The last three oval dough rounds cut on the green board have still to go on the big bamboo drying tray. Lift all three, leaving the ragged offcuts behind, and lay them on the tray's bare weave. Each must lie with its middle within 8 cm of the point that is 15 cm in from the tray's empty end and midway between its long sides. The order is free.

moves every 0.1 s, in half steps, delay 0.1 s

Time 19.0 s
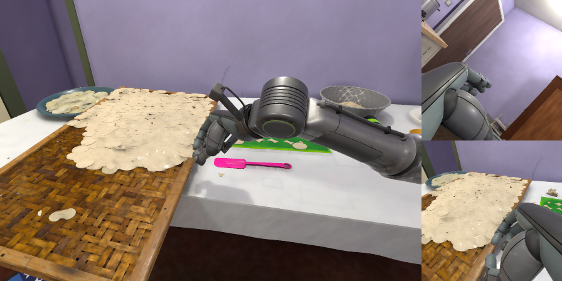C531 R494581368438578500499499600008t520537628i521574630m508551588r488548579l475547571e611565334 L458552167423502564562526574114t518513647i525376648m505376649r485375645l467377622e596576135

R632496562498512496500
R630496562499512492500
R630496560499512490500
R630496560499512488500
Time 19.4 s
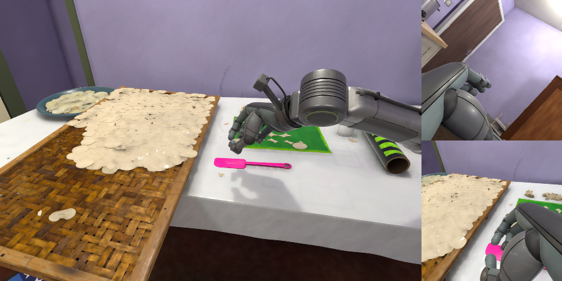C531 R515581378440580503505500600008t520537628i521574630m508551588r488548579l475547571e630557346 L458551167423502564562526574114t518513647i525376648m505376649r485375645l467377622e595576135

R630496560499512488500
R630496560499512488500
R630498560499512488500
R630500560499512486500
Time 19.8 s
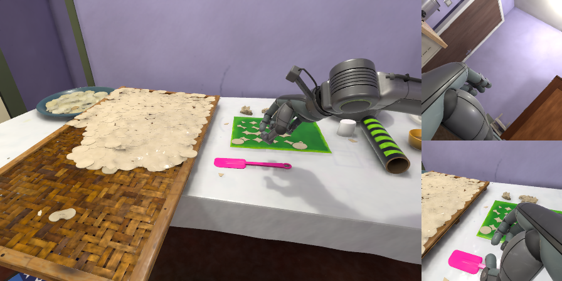C531 R536581388446584506512501599008t520537628i521574630m508551588r488548579l475547571e648544357 L458551167423502564562526574114t518513647i525376648m505376649r485375645l467377622e595576135

R630504560499514486500
R628510560499512486500
R627520558499508486500
R625530556499506486500
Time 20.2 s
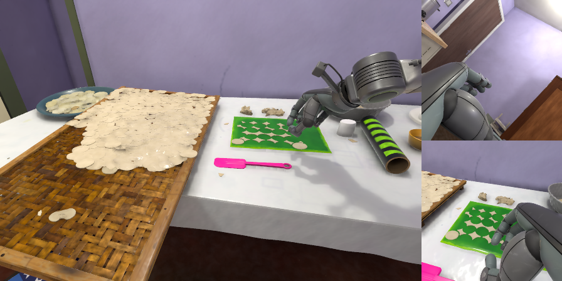C531 R556583398452588509518500598008t520537628i521574630m508551588r488548579l475547571e663527365 L458551167423502564562526574114t518513647i525376648m505376649r485375645l467377622e595576135

R619540554499504488500
R601540544499502488500
R582536535499502490500
R555524521
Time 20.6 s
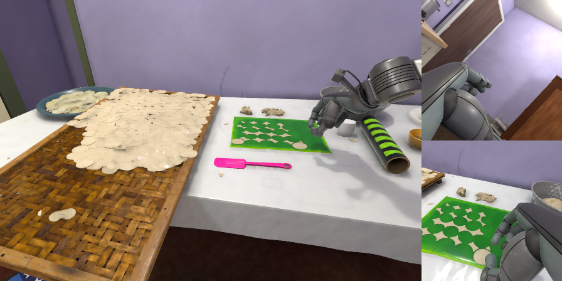C531 R572589405458590509520500598008t520537628i521574630m508551588r488548579l475547571e671517367 L458551167423502564562526574114t518513647i525376648m505376649r485375645l467377622e595576135

hold
R512504505500500498500
R504498500
hold
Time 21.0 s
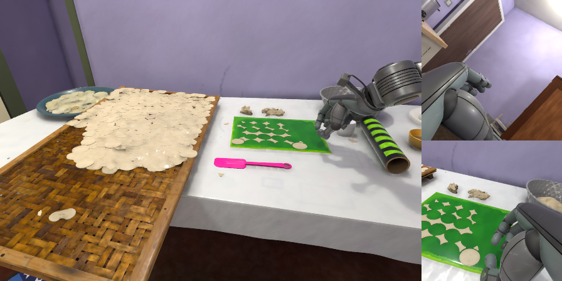C531 R577592408460591508520500598008t520537628i521574630m508551588r488548579l475547571e674515367 L458551167423502564562526574114t518513647i525376648m505376649r485375645l467377622e595576135

hold
R494504500498500494500t500502500i500497500
R486510501497500488500t501501499i501498499
R476518502495500480500t501508497i501491496m500500498r500501498l500500498
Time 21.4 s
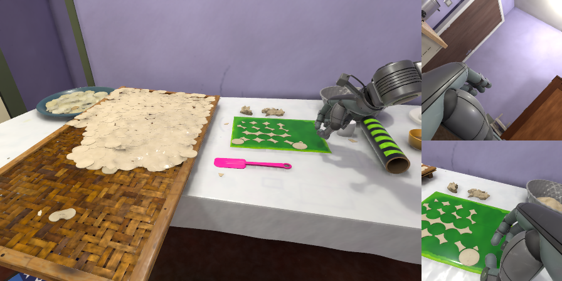C531 R577592408462592508520500598006t520538628i521573630m508551588r488548579l475547571e672516367 L458551167423502564562526574114t518513647i525376648m505376649r485375645l467377622e595576135

R470522502496500474500t500501500i500499500m499500500r499500500l500500501
R468524502496502470500t500503499i500496499m500500499r500500499l501500500
R466526502494500470500t500498502i500503502m500500502r500500501l500500501
R470524500494500470500i500502501
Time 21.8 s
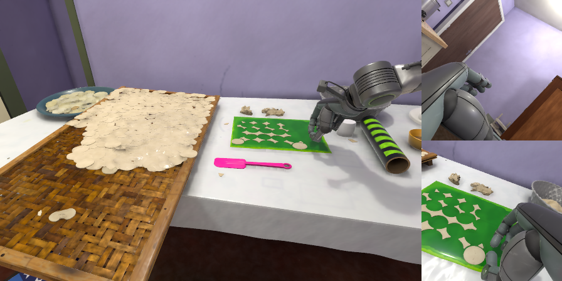C531 R573596409474596506520500598000t521542627i522569628m508551587r488548578l475547570e666523366 L458552167423502564562526574114t518513647i525376648m505376649r485375645l467377622e595576135

R472524500494500470500
R476530499496500476500
R480536499
R486536499499500492500
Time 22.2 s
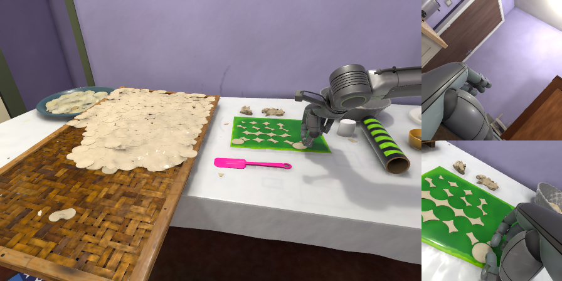C531 R569601409489599502520500598003t521541628i522571630m508551589r488548578l474547571e654533365 L458552167423502564562526574114t518513647i525376648m505376649r485375645l467377622e595576135

R494530500
R498518498
hold
R500504498
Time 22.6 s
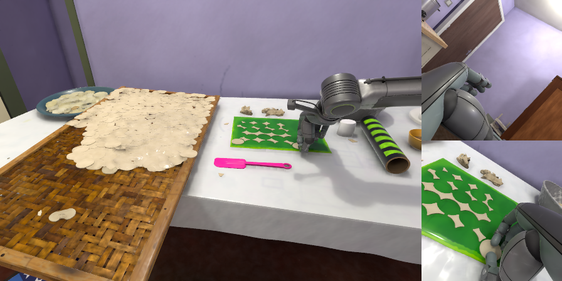C531 R568605409492600502520500598003t521541628i522571629m508551589r488548578l474547571e650538362 L458551167423502564562526574114t518513647i525376648m505376649r485375645l467377622e595576135

hold
Ri499501501
Rt500499501
Rt500501501i500499501
Rt500504501i500496501
hold
Rt500504500i500495500
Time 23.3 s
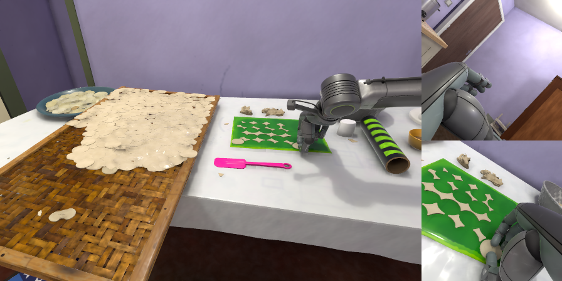C531 R567605409492600502520500598000t521543628i522569630m508551589r488548578l474547571e650538362 L458551167423502564562526574114t518513647i525376648m505376649r485375645l467377622e595576135

Rt500503500i501495500
Rt500503500
Rt500503500i500496500
Rt500503500i500496500
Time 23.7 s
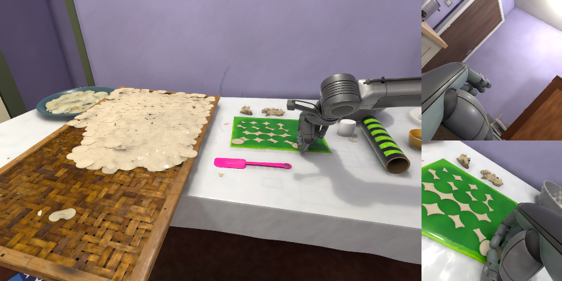C531 R567605409492600502520500598000t521546628i523565629m508551589r488548578l474547571e650538362 L458551167423502564562526574114t518513647i525376648m505376649r485375645l467377622e595576135

Rt500503500i500496500
Rt500503500i500496500
Rt500503501i500496500
Rt500504501i500501501
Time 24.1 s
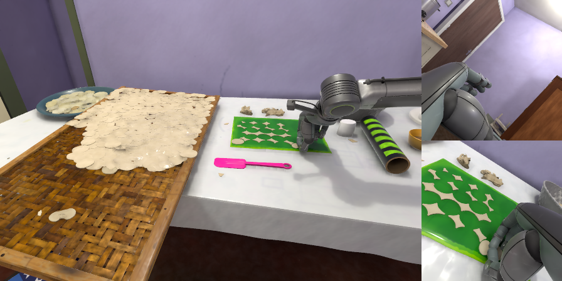C531 R567605409492600502520500598000t520549628i523562629m508551589r488548578l474547571e650538362 L458551167423502564562526574114t518513647i525376648m505376649r485375645l467377622e595576135

Rt500504500
Rt500504500
Rt500505500
hold
Rt501502498i500497498m500500499
Rt501506496i501492496m500500497r500500497l501500498
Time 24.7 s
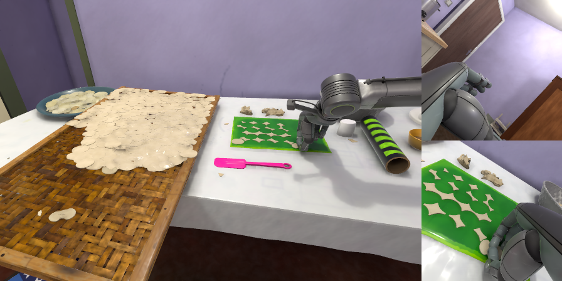C531 R567605409491600502520500598000t520551629i522564630m508551589r488548578l474547571e650538362 L458552167423502564562526574114t518513647i525376648m505376649r485375645l467377622e595576135

Rt502510493i502488493m500500496l501501497
Rt502512493m500500496r500500496
Rt502512494m500500496r500500497l501501497
Rm500500496r500500497l501501497
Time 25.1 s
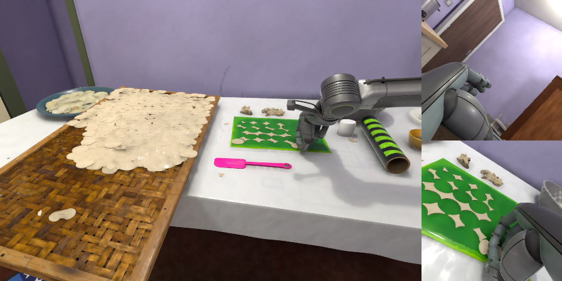C531 R567605409492600502520500598000t521551628i525562629m508552585r488548575l475547568e650538362 L458551167423502564562526574114t518513647i525376648m505376649r485375645l467377622e595576135

Rm500500496r500500497
Rm500500496r500501497l500500497
Rm500500496r500501497l500500497
Rm500500496r500501497
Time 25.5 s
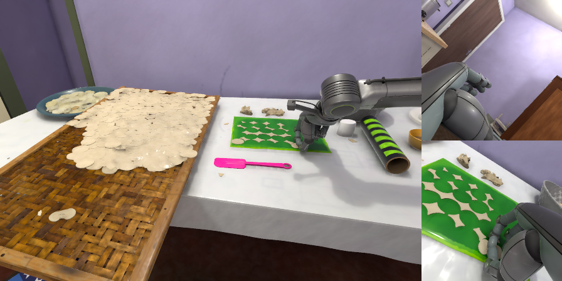C531 R567605409492600502520500598000t522551628i526562629m508552579r489548571l475548564e650538362 L458551167423502564562526574114t518513647i525376648m505376649r485375645l467377622e595576135

Rm500501497r499501497l500501498
Rl500501498
R502502498m500502499r499501498
R502494498r500502499l500501499
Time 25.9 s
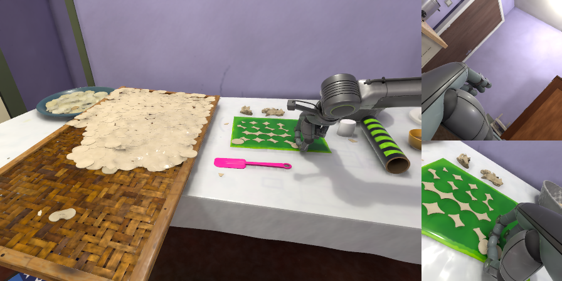C531 R567605409492600502520500598000t521551628i526562629m508553575r488549568l474549561e650538362 L458551167423502564562526574114t518513647i525376648m505376649r485375645l467377622e595576135

R500482498r500502499
R498464498500500502500
R494448496
R492438494502500506500
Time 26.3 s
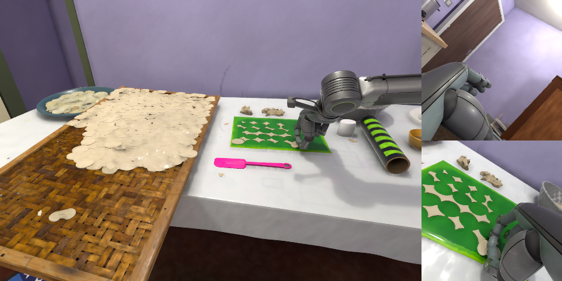C531 R567603409491600502520500598000t522551628i526562629m508554575r488551567l474550561e650537363 L457551167423502564562526574114t518513647i525376648m505376649r485375645l467377622e595577135

R489442491502500506500
R492458494
R494476496
R498488496500500502500
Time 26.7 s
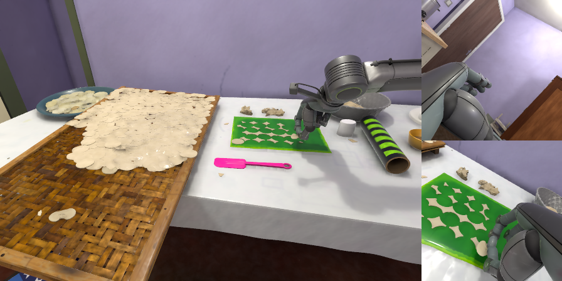C531 R565594408489599503520500598000t521551628i526562629m508554575r488551567l474550561e651531367 L458551167423502564562526574114t518513647i525376648m505376649r485375645l467377622e595576135

hold
hold
hold
R486484493502498504500
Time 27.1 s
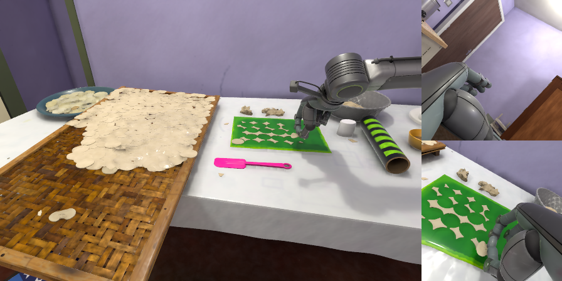C531 R565594408488599503520500598000t521551628i526562629m508554575r488551567l474550561e652531367 L458551167423502564562526574114t518513647i525376648m505376649r485375645l467377622e595576135

R467472484501498510500
R438454472503496516500
R414446463503494520500
R395444455505490522500
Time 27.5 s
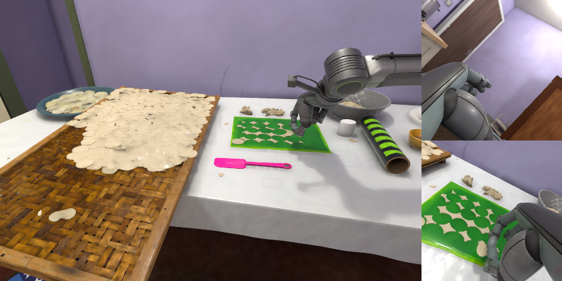C531 R557589405481598503518500598000t521551628i526562629m508554575r488551567l474550561e648531368 L458551167423502564562526574114t518513647i525376648m505376649r485375645l467377622e595576135

R383450451505488522500
R375460448505486522500
R371472444503484522500
R369482444503484522500
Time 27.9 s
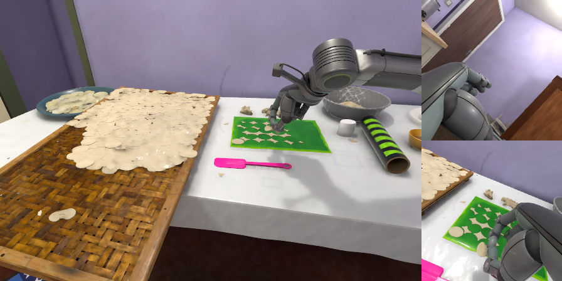C531 R537582397469595504511500599000t521551628i526562629m508554575r488551567l474550561e637540364 L458551167423502564562526574114t518513647i525376648m505376649r485375645l467377622e595576135

R369490444503484522500
R367496444503484520500
R367498444503484518500
R365498443505484518500
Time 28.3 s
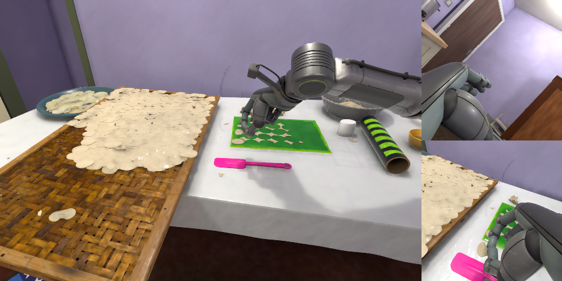C531 R516581388459591501502500600000t521551628i526562629m508554575r488551567l474550561e622550355 L458551167423502564562526574114t518513647i525376648m505376649r485375645l467377622e595576135

R367498444505484518500
R367498444505484516500
R367496444503484514500
R365496443503484508500
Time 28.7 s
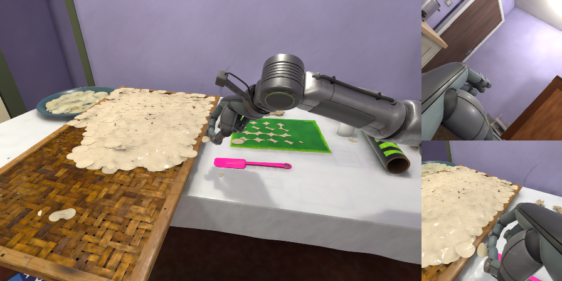C531 R497581381452588499495498600000t521551628i526562629m508554575r488551567l474550561e610556347 L458552167423502564562526574114t518513647i525376648m505376649r485375645l467377622e595576135

R363496443504486506500
R363496443506486502500
R363498443506486502500
R365496443506484502500
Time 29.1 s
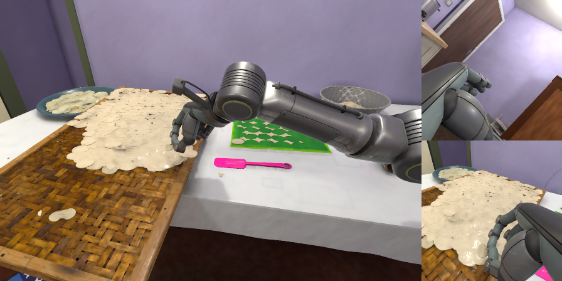C531 R472581371450587497486495599000t521551628i526562629m508554575r488551567l474550561e586558335 L457552167423502564562526574114t518513647i525376648m505376649r485375645l467377622e596576135

R365498445504484502500
R365500445504484502500
R365504445506484500500
R367512444506486500500
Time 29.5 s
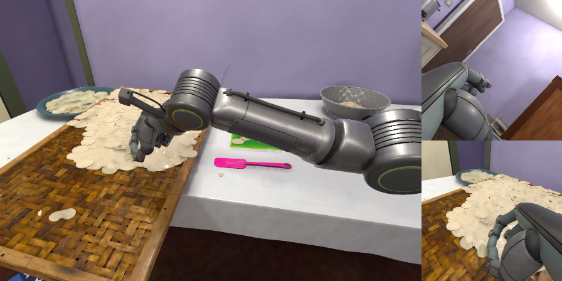C531 R453581363450586494478493597000t521551628i526562629m508554575r488551567l474550561e573555328 L458552167423502564562526574114t518513647i525376648m505376649r485375645l467377622e596576135

R371520444504490498500
R385532449504494494500
R401542456502498492500
R422548465
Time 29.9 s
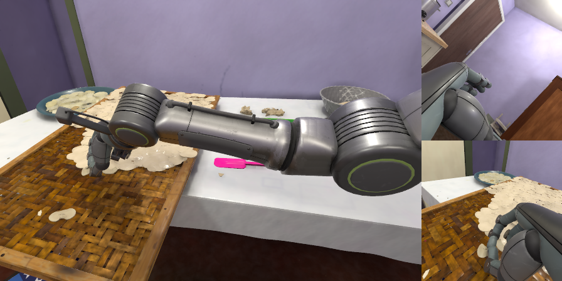C531 R431586354453588494472492596000t521551628i526562629m508554575r488551567l474550561e550544317 L457552167423502564562526574114t518513647i525376648m505376649r485375645l467377622e596576135

R445552475502500496500
R469550484
R486546493
R496534500
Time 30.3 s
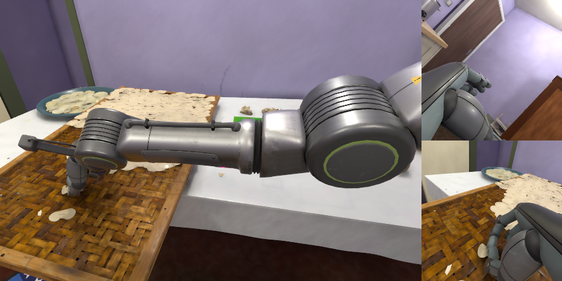C531 R423594350454589495471491595000t521551628i526562629m508554575r488551567l474550561e540536312 L457552167423502564562526574114t518513647i525376648m505376649r485375645l467377622e596576135

R502520500
hold
hold
hold
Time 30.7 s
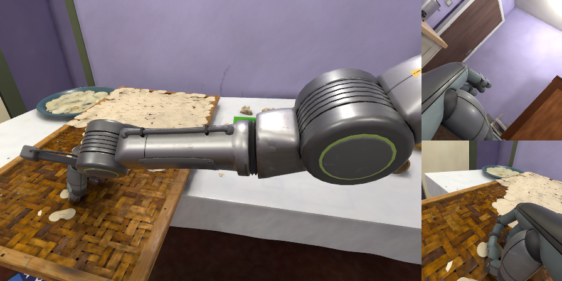C531 R422596350454589495472491595000t521552628i526562629m508554575r488551567l474550561e539535312 L458552167423502564562526574114t518513647i525376648m505376649r485375645l467377622e596576135

hold
hold
hold
hold
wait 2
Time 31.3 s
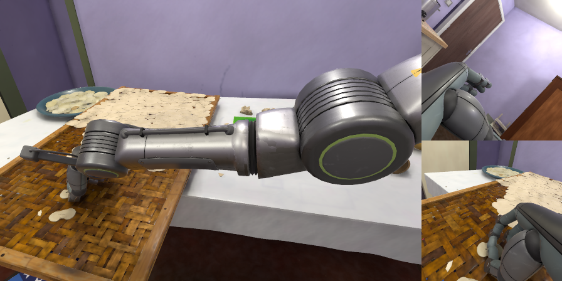C531 R422596350454589495472491595000t521552628i526562629m508554575r488551567l474550561e539535312 L458552167423502564562526574114t518513647i525376648m505376649r485375645l467377622e596576135

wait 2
Rt501506495i498492495m500499502r500499501l501499501
Rt500496498i497501498m500498507r500499502l502497504
Rt500488501i497510500m500499508r500498506l501497508
Rt501487502i498512502m500500507r500498510l500498505
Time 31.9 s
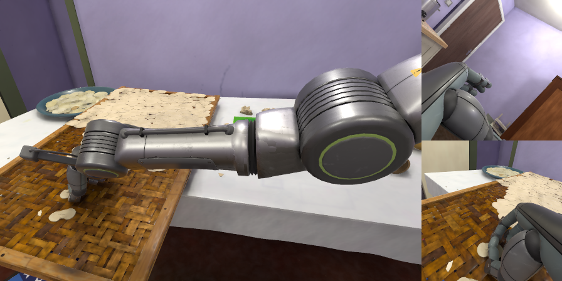C531 R422597350454589495472491595000t520549626i523563628m508552580r488550569l475548563e539535312 L458552167423502564562526574114t518513647i525376648m505376649r485375645l467377622e596576135

Rt500488503m500500507l500499503
Rt500490502r500499505l500500502
Rt499492502
Rt499493502l501500502
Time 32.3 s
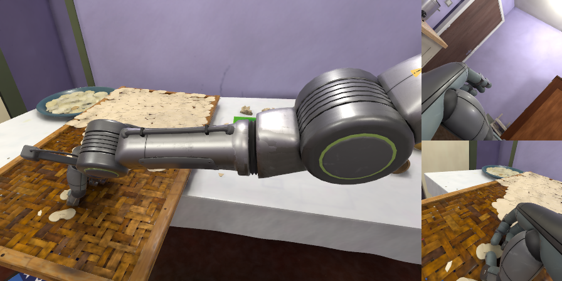C531 R423597350454589495472491595005t522540627i521574630m508552587r488548578l474546568e539535312 L458551167423502564562526574114t518513647i525376648m505376649r485375645l467377622e596576135

Rt498494503l501500502
Rt498495502
Rt498496502l500500501
hold
R506492500t498497503
R508478500
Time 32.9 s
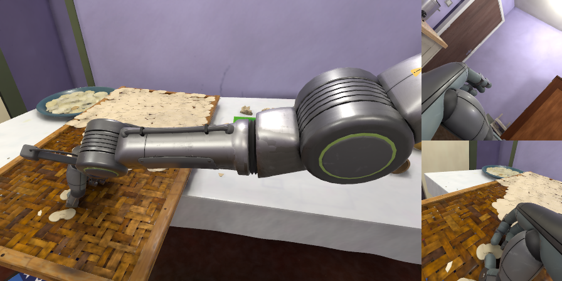C531 R422596350454589494472491595009t521536628i521574630m508552588r488548578l474546571e539535312 L458552167423502564562526574114t518513647i525376648m505376649r485375645l467377622e596576135

R519458511500502502500t498498502
R535440522498502508500t499500500
R556434536495500512500t501503499
R579438549495500516500
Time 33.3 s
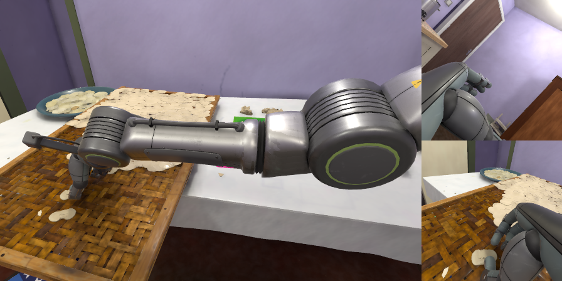C531 R426589353452587494473491596010t520535629i521574630m508552588r488548578l474546571e546541316 L457552167423502564562526574114t518513647i525376648m505376649r485375645l467377622e596576135

R598448560493500516500t501503499
R614460571493504516500
R624472576491506513500t500501499
R629484576491508511500
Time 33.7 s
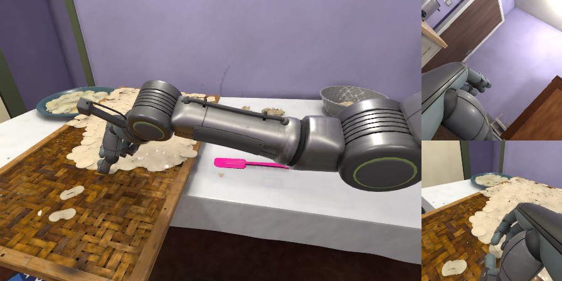C531 R442582363445583492475493597008t521538628i521574630m508552588r488548578l474546571e564551326 L458552167423502564562526574114t518513647i525376648m505376649r485375645l467377622e596576135

R631490578491508509500
R631494578493508510500
R631496578494510508500
R631498578494510506500
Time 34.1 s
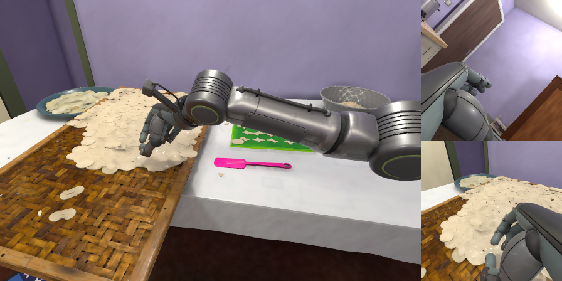C531 R460581374440580492480495598007t521538628i521574630m508552588r488548578l474546571e579555335 L458551167423502564562526574114t518513647i525376648m505376649r485375645l467377622e596576135

R629498576494510502500
R629498576496510496500
R627496576497510490500
R627496576499510486500
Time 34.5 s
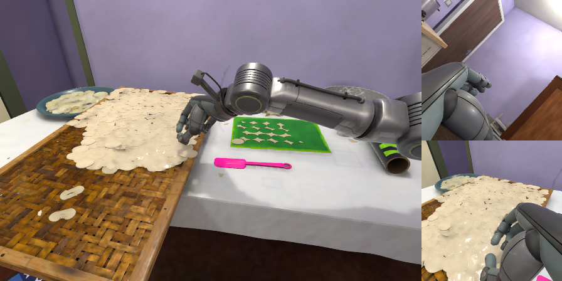C531 R483581389440580493486498599007t521538628i521574630m508552588r488548578l474546571e603553350 L458551167423502564562526574114t518513647i525376648m505376649r485375645l467377622e596576135

R627496576499510484500
R626500574499510482500
R626506574499510482500
R624514572501510482500
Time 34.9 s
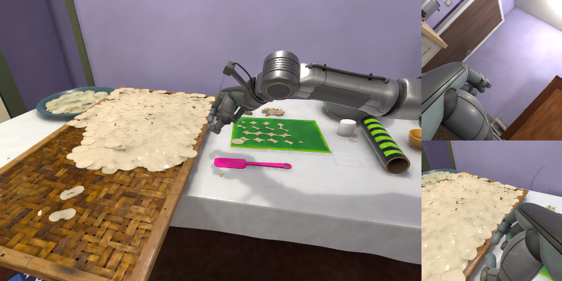C531 R500581400446584496491500600007t521538628i521574630m508552588r488548578l474546571e615547358 L458551167423502564562526574114t518513647i525376648m505376649r485375645l467377622e596576135

R624526572501508482500
R620536570501506482500
R610540563501504484500
R591538552501502486500
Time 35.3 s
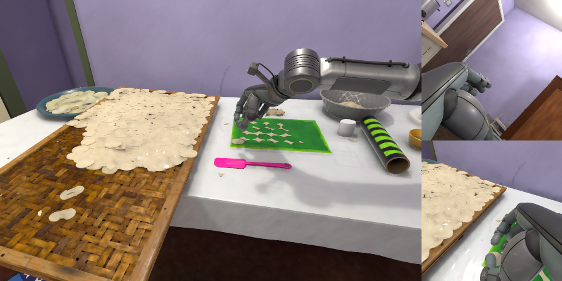C531 R522587413455589498496500600007t521538628i521574630m508552588r488548578l474546571e632538366 L458551167423502564562526574114t518513647i525376648m505376649r485375645l467377622e595576135

R568530536
R541520521500500494500
R519508509
hold
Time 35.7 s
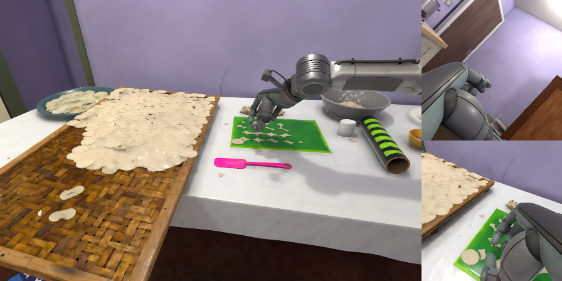C531 R530591417459591498496500600007t521538628i521574630m508552588r488548578l474546571e637535368 L458551167423502564562526574114t518513647i525376648m505376649r485375645l467377622e595576135

hold
hold
R494502498500500494500t500501500i500497500
R486510497501500486500t500501499i500497499
R476516495501500478500t501508497i501491496m500500498r500501498l500501498
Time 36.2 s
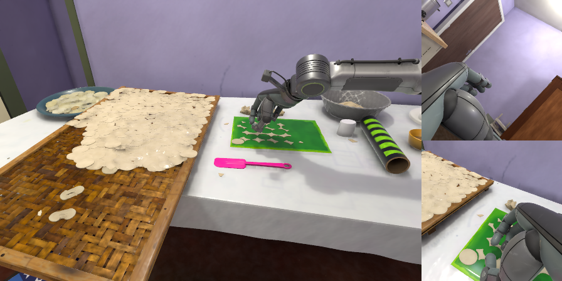C531 R530592418461592498496500600006t521538628i521572630m508552588r488548578l474546571e635536367 L458551167423502564562526574114t518513647i525376648m505376649r485375645l467377622e595576135

R468522494502500474500t500502500i500499500m500500501r500501500l501500500
R464524492502500470500t500503499i500496499m500500499r500500499l501500500
R464526492502502470500t499498502i499504502m499500501r500499501l500500501
R468524492502500468500t500498501l500500501
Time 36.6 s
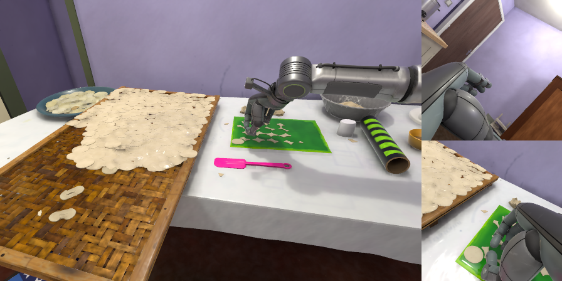C531 R526596417474596499496500600000t521542627i522568629m508552587r488548578l475547570e626540365 L458552167423502564562526574114t518513647i525376648m505376649r485375645l467377622e595576135

R472524492502500470500r500500501
R476528495501500476500m500500501
R480536495501500484500
R486536495
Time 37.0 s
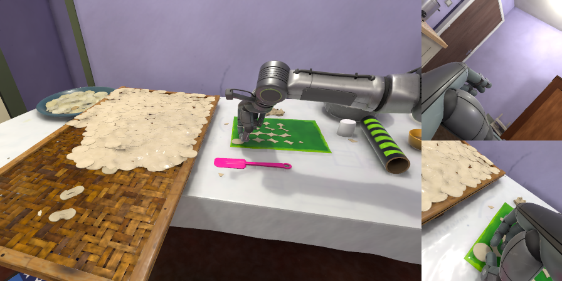C531 R522601417489599500496500600004t521540628i521571630m507552588r488548579l475547571e613544361 L458552167423502564562526574114t518513647i525376648m505376649r485375645l467377622e595576135

R492530496
R496518498
hold
R500504498
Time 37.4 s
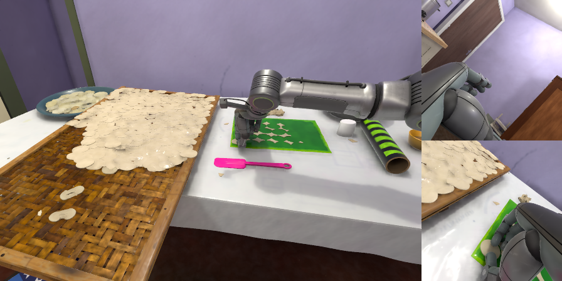C531 R521605416491600500496500600004t521540627i521571629m507552589r488548579l475547571e608546358 L458551167423502564562526574114t518513647i525376648m505376649r485375645l467377622e596576135

hold
Rt500500501
hold
Rt500501501i500499501
Rt500504501i500496501
hold
Rt500504500i501495500
